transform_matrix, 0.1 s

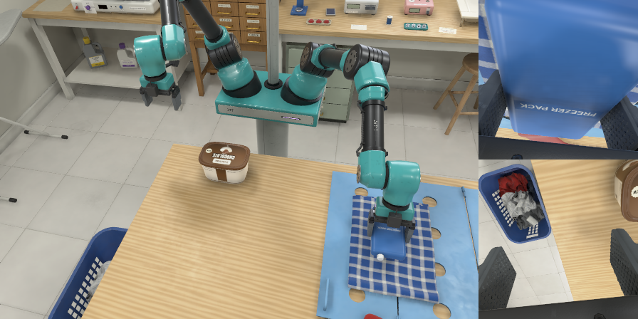R 586 -225 266, 0 0 -100, 0 100 0, 94. L 782 526 64, 26 2 -97, -4 100 1, 90. Camera 1467 363 1015, -65 -25 -71, -29 95 -7
right matrix: -1.000 0.000 0.000 0.586 0.000 1.000 0.000 -0.225 0.000 0.000 -1.000 0.266; gripper: 0.094
left matrix: -0.965 -0.040 0.258 0.782 -0.036 0.999 0.020 0.526 -0.258 0.010 -0.966 0.064; gripper: 0.090

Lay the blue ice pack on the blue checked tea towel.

left matrix: -0.965 -0.041 0.261 0.786 -0.037 0.999 0.023 0.538 -0.261 0.013 -0.965 0.045; gripper: 0.070
